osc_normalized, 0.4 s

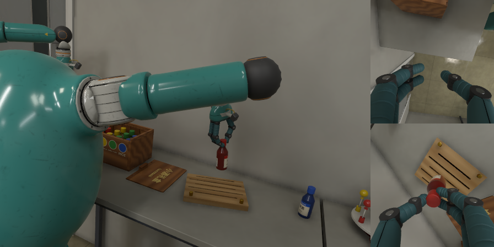R 442 -400 214, 22 -17 -96, -83 49 -27, 11, tips 0 -14 145, 12 14 146, -12 14 147. L 393 331 271, 0 -1 -100, -99 -12 0, 28, tips 0 23 145, 12 -22 147, -12 -22 146. Base. Camera -456 -618 541, 88 37 -29, 42 -90 12

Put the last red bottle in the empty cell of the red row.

[0.084, 0.589, 0.121, 0.011, 0.032, 0.366, 1.00, 0.000, 0.000, 0.000, 0.000, 0.000, 0.000, 0.000, 0.000, 0.000, 0.000, 0.000, 0.000, 0.000, 0.000, 0.000, 0.55, 0.000, 0.000, 0.000, 0.000, 0.000, 0.000, 0.000, 0.000, 0.000, 0.000, 0.000, 0.000]
